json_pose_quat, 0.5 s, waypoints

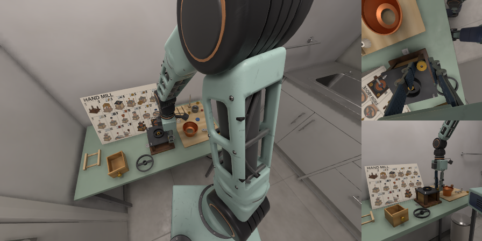R 357 193 119, 1 0 -100, -97 -25 -1, 36. Base. Camera -3 135 690, 64 0 -77, 0 -100 0
{"arm": {"position": [0.357, 0.193, 0.119], "rotation": [0.002, -0.792, 0.610, -0.005], "gripper": 0.036}, "base": [0.000, 0.000, 0.000]}

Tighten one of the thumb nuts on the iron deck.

{"arm": {"position": [0.359, 0.193, 0.119], "rotation": [-0.001, -0.995, 0.101, -0.004]}}
